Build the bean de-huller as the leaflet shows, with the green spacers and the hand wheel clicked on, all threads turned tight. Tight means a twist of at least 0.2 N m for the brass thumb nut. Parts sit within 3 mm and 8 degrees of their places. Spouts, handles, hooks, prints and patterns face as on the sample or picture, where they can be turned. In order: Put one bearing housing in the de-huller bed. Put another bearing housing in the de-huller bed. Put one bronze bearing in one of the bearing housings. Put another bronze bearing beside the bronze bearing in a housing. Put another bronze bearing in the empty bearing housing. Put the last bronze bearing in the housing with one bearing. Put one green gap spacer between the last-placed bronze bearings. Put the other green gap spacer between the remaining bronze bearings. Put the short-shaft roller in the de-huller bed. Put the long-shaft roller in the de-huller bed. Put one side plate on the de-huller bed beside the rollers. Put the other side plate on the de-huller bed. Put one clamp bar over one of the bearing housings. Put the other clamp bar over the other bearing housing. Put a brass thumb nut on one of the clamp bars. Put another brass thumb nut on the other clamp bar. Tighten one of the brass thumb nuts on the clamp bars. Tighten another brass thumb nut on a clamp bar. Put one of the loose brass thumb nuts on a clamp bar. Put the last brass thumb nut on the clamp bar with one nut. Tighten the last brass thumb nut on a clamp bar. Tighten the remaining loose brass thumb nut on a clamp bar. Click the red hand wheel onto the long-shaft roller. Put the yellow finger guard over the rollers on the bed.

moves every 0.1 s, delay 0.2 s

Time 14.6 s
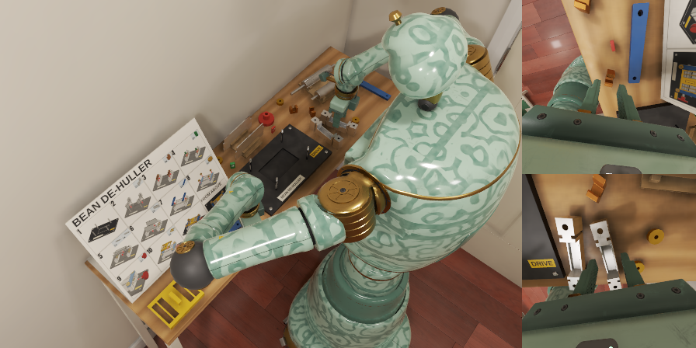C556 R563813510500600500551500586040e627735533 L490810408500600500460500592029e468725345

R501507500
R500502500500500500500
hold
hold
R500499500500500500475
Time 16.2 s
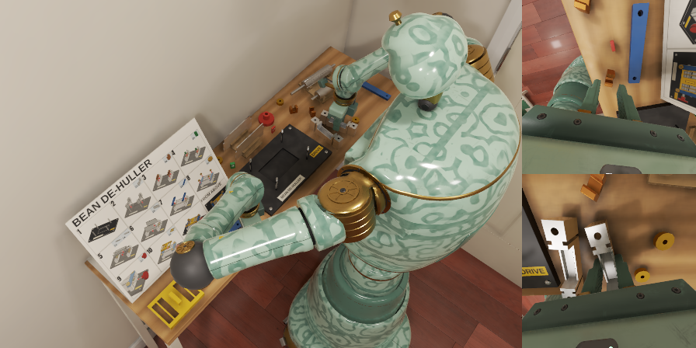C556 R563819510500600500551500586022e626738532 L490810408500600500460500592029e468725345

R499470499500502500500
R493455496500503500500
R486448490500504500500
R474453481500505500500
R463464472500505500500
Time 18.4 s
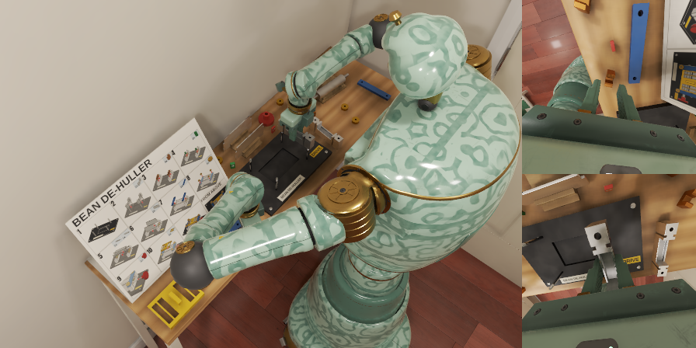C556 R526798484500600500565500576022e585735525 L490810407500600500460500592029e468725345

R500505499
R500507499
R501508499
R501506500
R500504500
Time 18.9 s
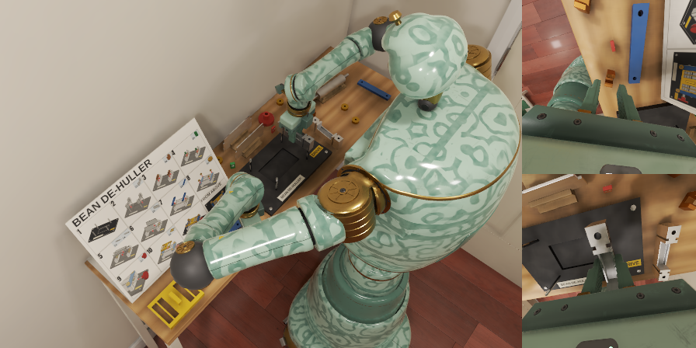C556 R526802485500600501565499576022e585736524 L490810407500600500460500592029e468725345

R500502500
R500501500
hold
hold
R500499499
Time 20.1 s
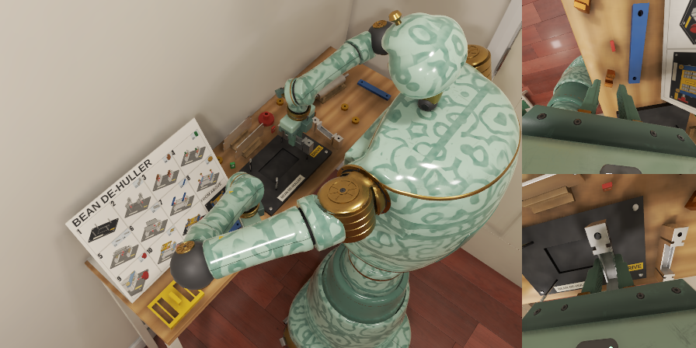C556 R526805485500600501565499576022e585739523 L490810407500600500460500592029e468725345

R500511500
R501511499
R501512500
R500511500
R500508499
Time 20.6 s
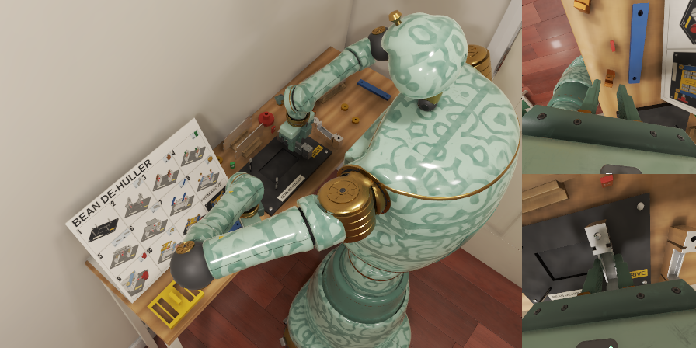C556 R526813485500600501565499576022e585743521 L490810407500600500460500592029e468725345

R500504499
R500501500
hold
hold
R501501500500500500510
R501501500500500500508
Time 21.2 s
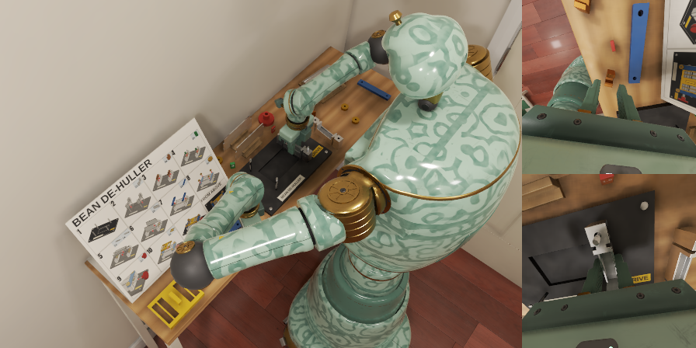C556 R526816485500600501565500576022e586745520 L490810407500600500460500592029e468725345

hold
hold
R500495500
R500486500
R502478502500501500510
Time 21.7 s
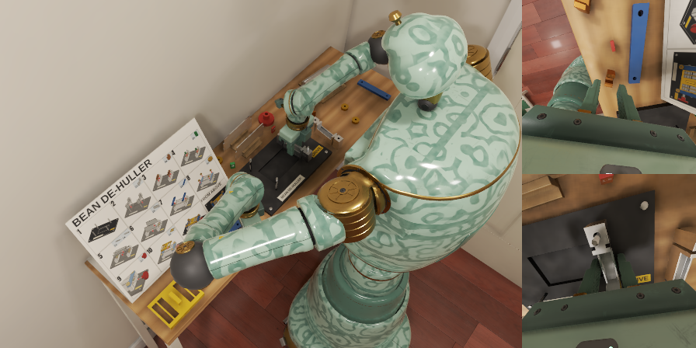C556 R526816485500600501565499576030e586745520 L490810407500600500460500592029e468725345

R507473504500502500500
R518477511500503500500
R532485520500505499500
R542495527500506499500
R545502528500506499500
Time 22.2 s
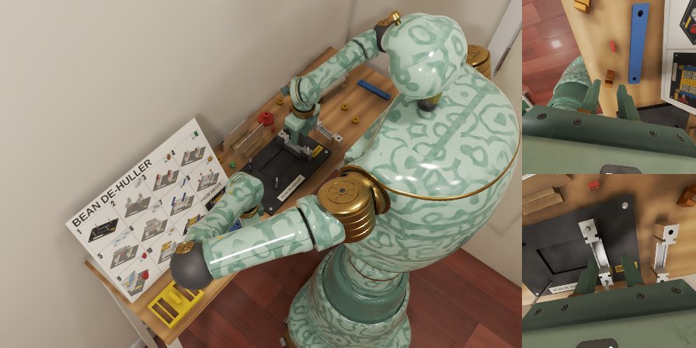C556 R532805488500600501568500574040e589739525 L490810407500600500460500592029e468725345

R540505524500506500500
R530504518500504500500
R518502511500502499500
R508501505
hold
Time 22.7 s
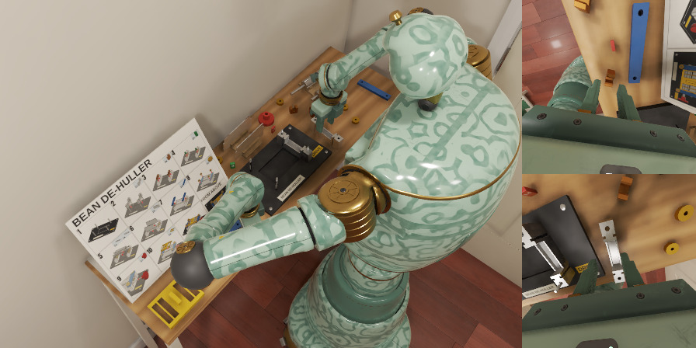C556 R551806500500600500574500567040e611735533 L490810407500600500460500592029e468725345

hold
hold
R500507499
R501515499
R501519499500499500500
R501519499
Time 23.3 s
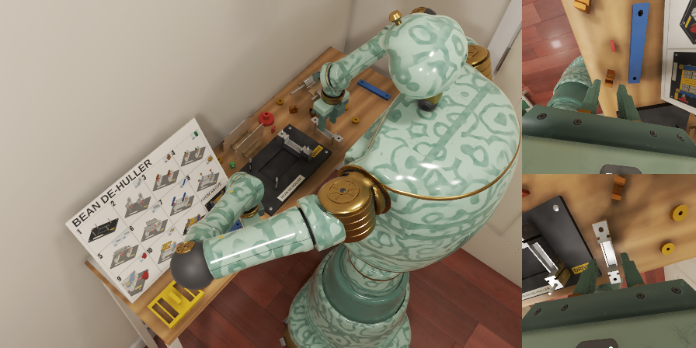C556 R552807500501600500575499567040e613735533 L490810407500600500460500592029e468725345

R501518499500499501500
R501517499
R500512499
R500506499
hold
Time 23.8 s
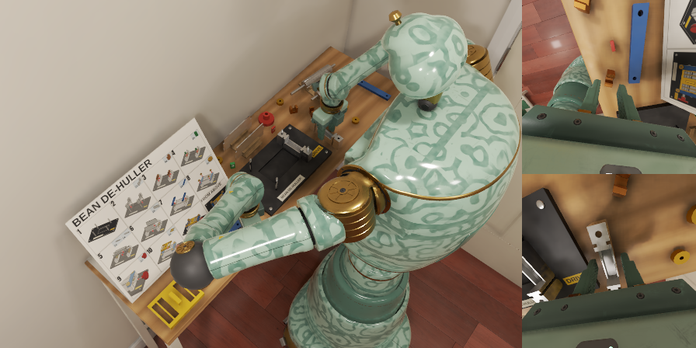C556 R553817500500600500574500568040e613741530 L490810407500600500460500592029e468725345

hold
R500499500500500500476
hold
hold
hold
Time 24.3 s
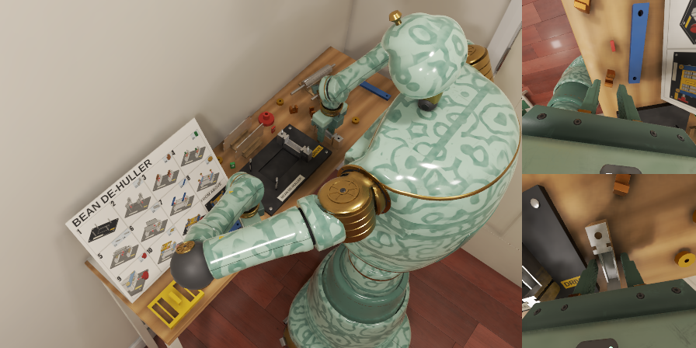C556 R553819500500600501574499568026e613742530 L490810407500600500460500592029e468725345

hold
R501500500500500500493
R501500500500500500504
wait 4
R500487499 L498496501500517500500
R498473499500499500500 L495493503500534500511
R494458497500498500500 L494492503501541500500
R490450491500498499500 L494493503501541500500
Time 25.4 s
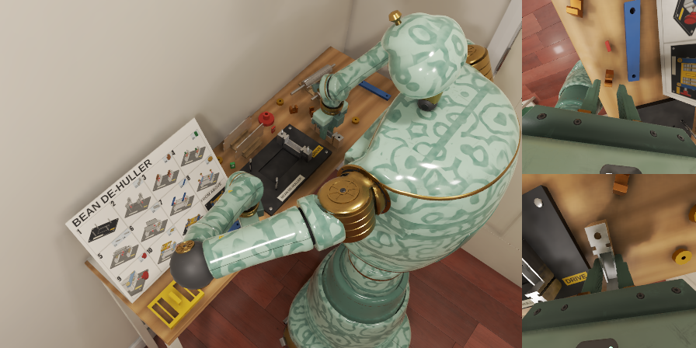C556 R553815500500600501574500568022e613741531 L489809408500600500477500597031e468725345

R480453482500498499500 L494493502501541500500
R469463473500498500500 L494493502500541500500
R461478466500497500500 L494493503500541500500e498493502
R458490462 L495493503501541500500e498492502
R457497460500498501500 L496494502501541500500
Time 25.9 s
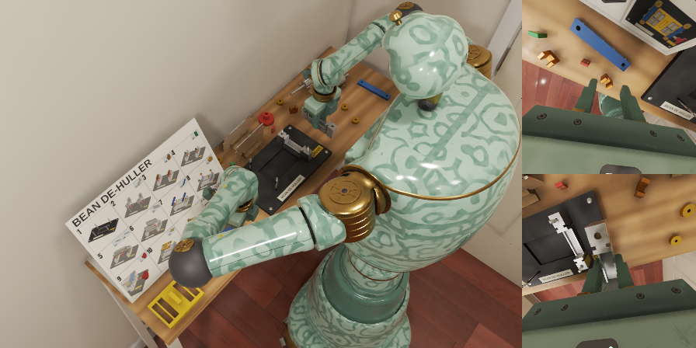C556 R542794491501600500571499571022e602731533 L486806409500600500550500586040e467722345

R457498460500497501500e451506471 L496494502500541500500
R457499460500497501500 L495493502500541501500
R457500460499498501500 L495494502501541500500
R457501460499498501500 L496494502501541500500
R460503463500498501500 L496494502500541500500
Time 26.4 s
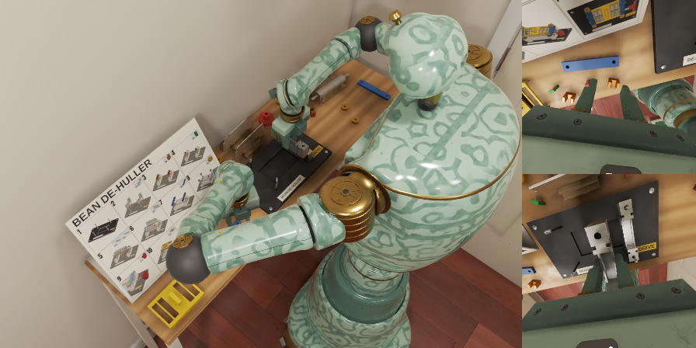C556 R518793470501600501567499574022e574732519 L484802411500600500596500527040e467719346

R471509473 L496494502500541500500
R482513484500499501500 L496494502501541500500
R492510494 L496494503501541500500
L496494503500541500500
R501500500 L496494503500541501500
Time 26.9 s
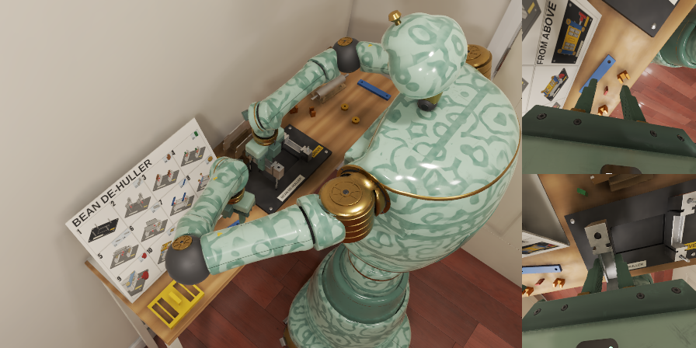C556 R502797456501600501565499576022e558734500 L481799412501600501588500453040e467718345

L495494502501541501500
L496494502501541500500
L496494502500541500500
L495493502500541500500e499496502
L495493502500542500500e499495501
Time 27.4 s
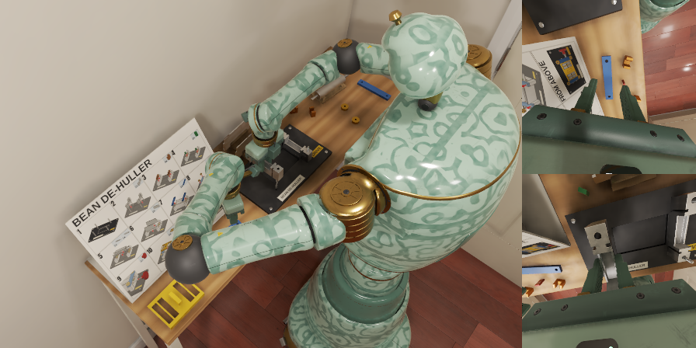C556 R502798456501600501565499576022e558735500 L478796413501600500532500405040e467718345

L495493502501542500500e500498501
L495493503501541500500e499497501
L495493502500541500500e499498501
L495493503500541500500
L494492503501541500500
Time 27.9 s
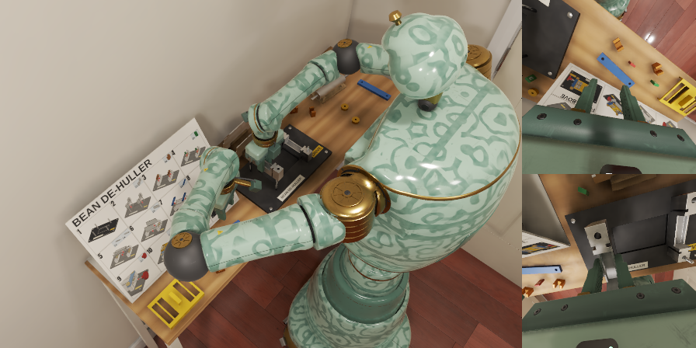C556 R502798456501600501565499576022e558735500 L476793415501600500457500410040e466716346

L495493502501538500500
L497495501500524501500
L499498501
R500499500 L500499501500501500500
hold
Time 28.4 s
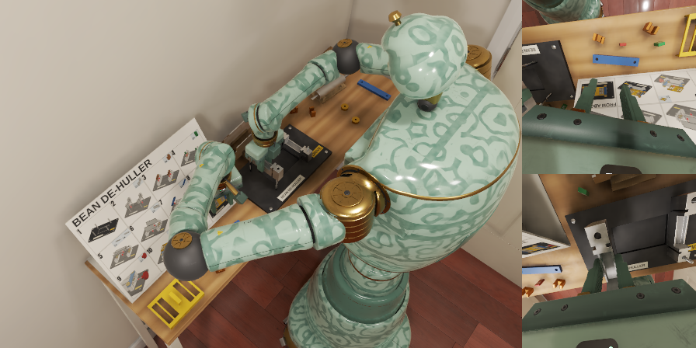C556 R502798456501600501566499576022e558735500 L473789416500600500414500449040e466716346

hold
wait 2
R500503501
R499506502
R499506501
R500504500500500501500
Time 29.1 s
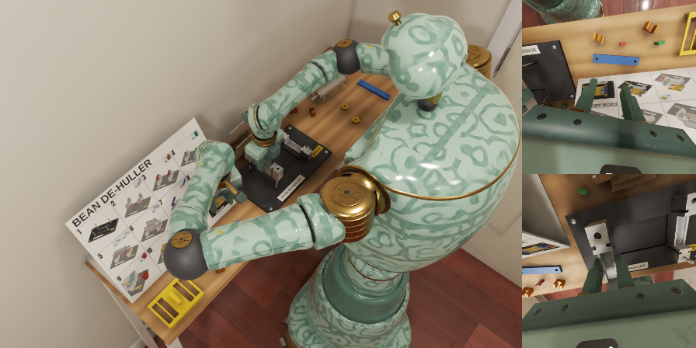C556 R502799456501600501566499576022e558735500 L473789416500600500414500449040e466716346

R501506500
R501509500
R501507500
R500503500
R500502500
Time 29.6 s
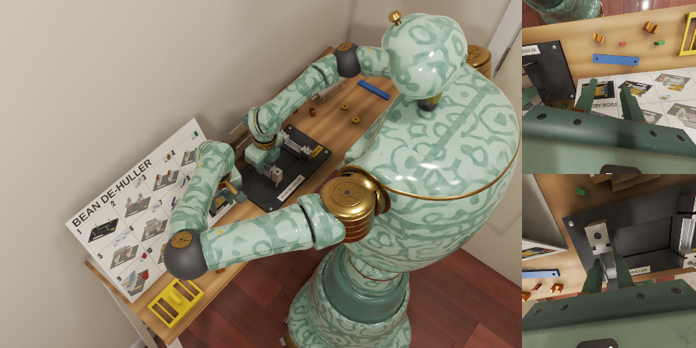C556 R502803457500600501566500576022e558738499 L473789416500600500414500449040e466716346

R501502499
hold
hold
R500499500
hold
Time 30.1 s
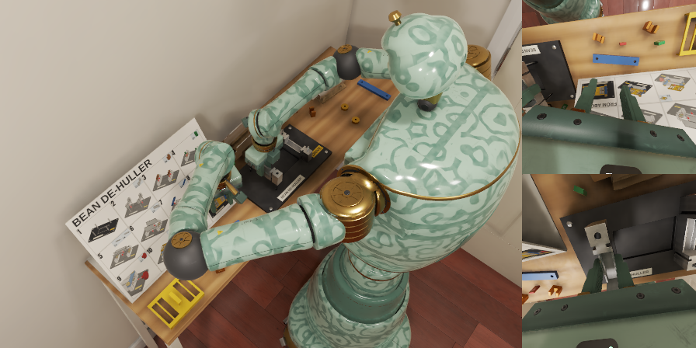C556 R502805457500600501565500576022e558739499 L473789416500600500414500449040e466716346

R500500500
R501504500
R501509500
R501512500
R500512499
R500511499
R501511500
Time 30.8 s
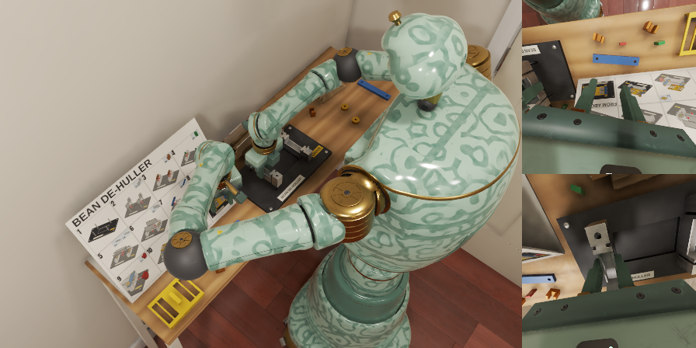C556 R502808457500600501566499576022e559741498 L473789416500600500414500449040e466716346

R501511500
R500511500
R500508499
R500504500
R501501500
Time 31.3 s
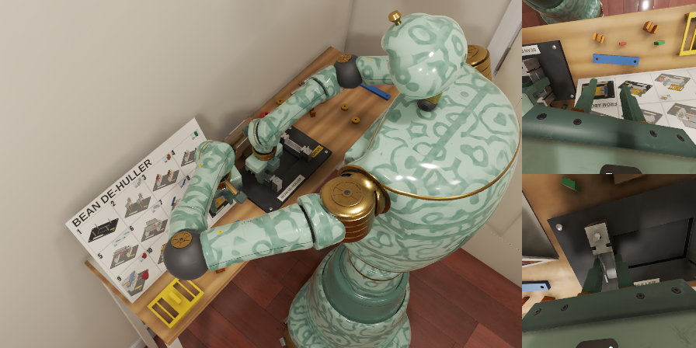C556 R502815457500600501565499576022e560744495 L473789416500600500414500449040e466716346

R501500500
hold
hold
R500500500500500500510
R500500500499500500508
hold
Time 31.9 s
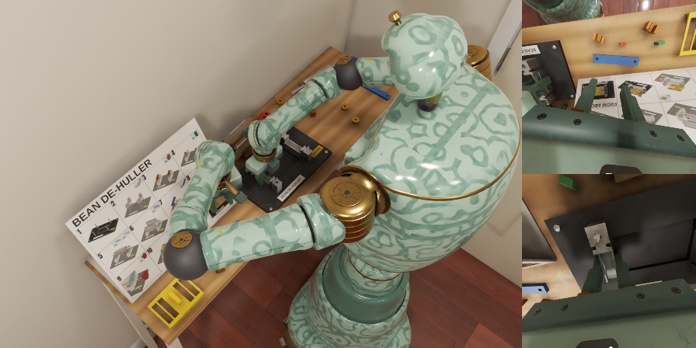C556 R502816457500600501565499576024e560745495 L473789416500600500414500449040e466716346

R501500500500500500500
R501494500
R500484500
R504475505
R511471513
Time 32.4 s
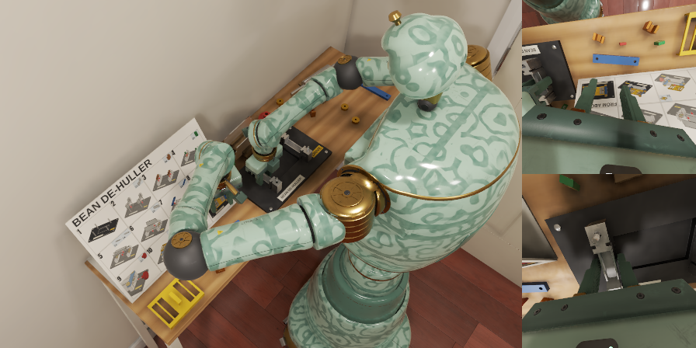C556 R502815457500600500565500576030e560745495 L473789416500600500414500449040e466716346

R522474525e518489532
R534484537
R540494546500503499500 L501500500
R541500550500507499500
R539503552500512499500
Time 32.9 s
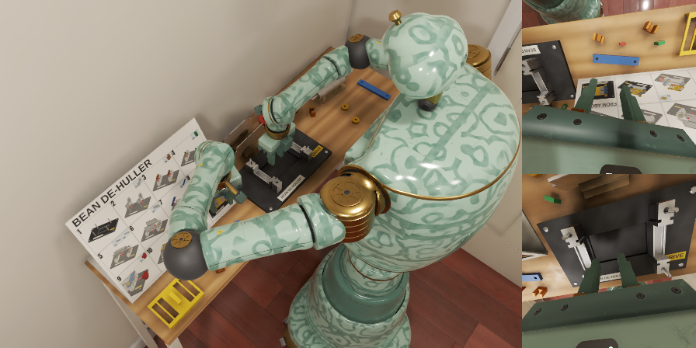C556 R513803469499600500566500575030e567739509 L473789416500600500414500449040e466716346

R536505554500516499500
R532507557500518499500
R527509558501519499500
R524511559501519500500
R522511558500517500500
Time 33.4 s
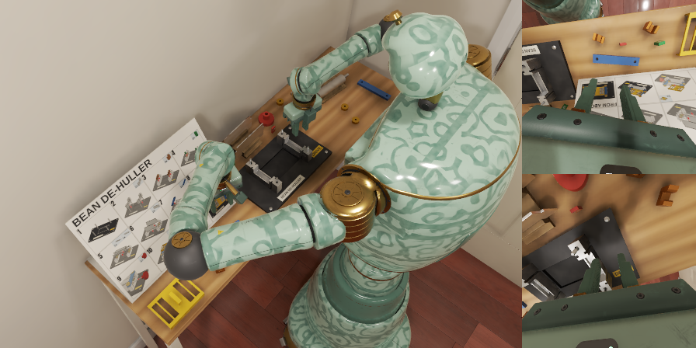C556 R532805497500600500583500556030e592736527 L473790416500600500414500449040e466716346

R519510552500514499500
R515508541501511499500
R510505525501507500500
R504502510
hold
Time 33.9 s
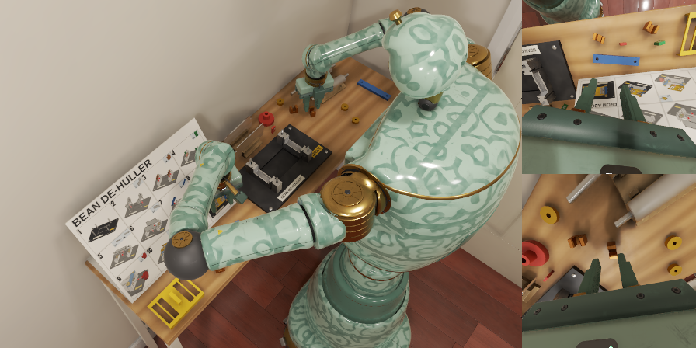C556 R542810523500600500595500532030e609735532 L473790416500600500414500449040e466716346

hold
hold
hold
R501505499500501500500
R501511499
R501514498500501500500
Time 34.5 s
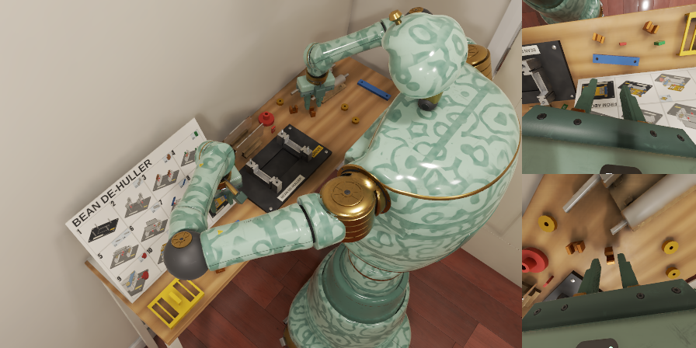C556 R542810525500600501595500531030e610735533 L473790416500600500414500449040e466716346

R502513498500502500500
R502510499
R500505500
hold
hold
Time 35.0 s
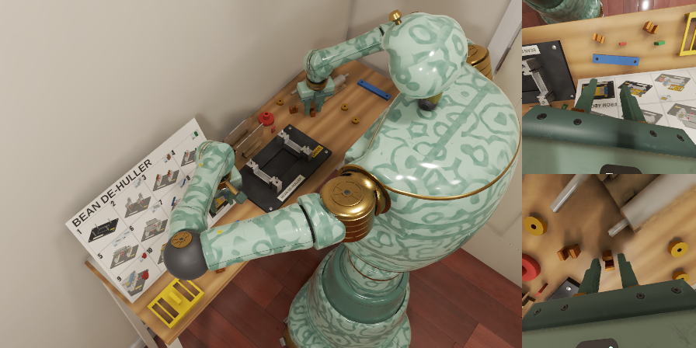C556 R543817524500600501596500528030e610738531 L473790416500600500414500449040e466716346

R501500499500500500482
hold
hold
hold
R500500500500500500496
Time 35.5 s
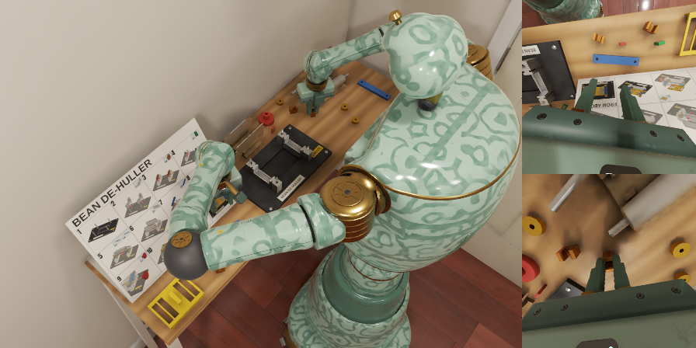C556 R543817524500600500596500528015e610738531 L473790416500600500414500449040e466716346

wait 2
R499487497500497500500
R495475491500493500500
R487470477500488500500
R480471463500482500500
R475476454500479500500
R473481450500478500500
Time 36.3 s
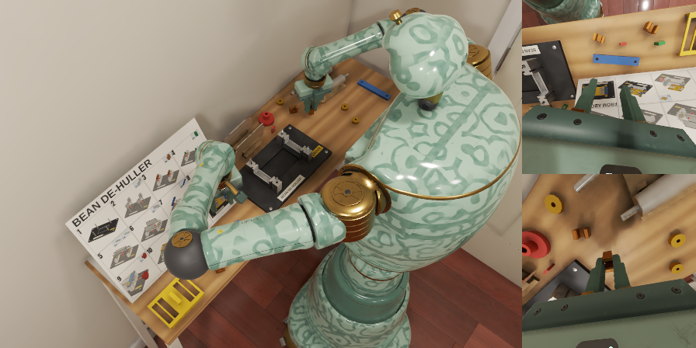C556 R539808517500600501591500541015e608735532 L473789416500600500414500449040e466716346

R473485449499478500500
R475489452499480500500
R482498463500486500500
R488506476500491500500
R495506489
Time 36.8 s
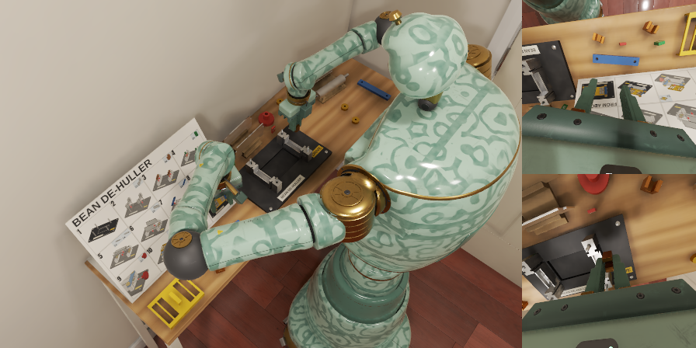C556 R525800492500600500569499572015e589734527 L473790416500600500414500449040e466716346

R499502496
hold
hold
R501502499500499500500
R501506499
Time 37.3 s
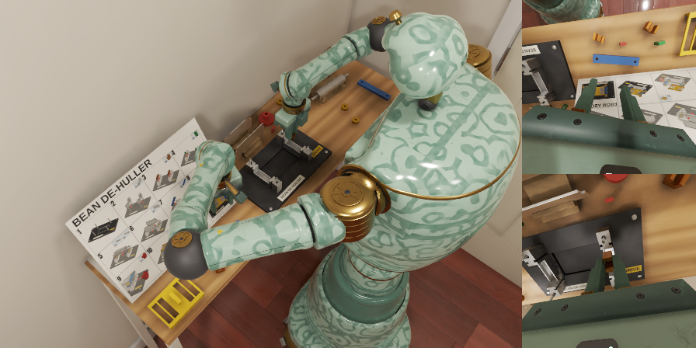C556 R523802488501600500565499576015e583736523 L473790416500600500414500449040e466716346

R501509499
R501510499
R501511499
R501510500
R500508500
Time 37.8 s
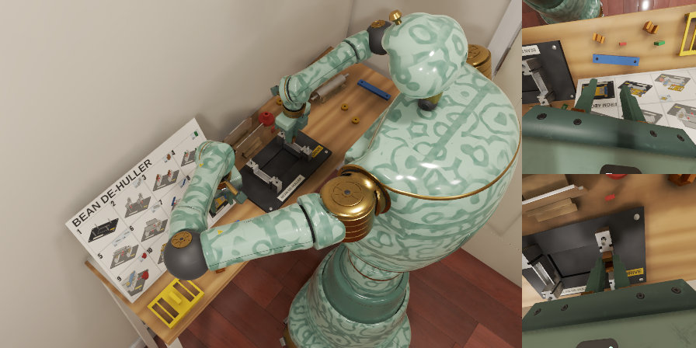C556 R523806487501600500565499576015e583738522 L473790416500600500414500449040e466716346

R500505499
R500504499
R500504500
R499503501
R499502502
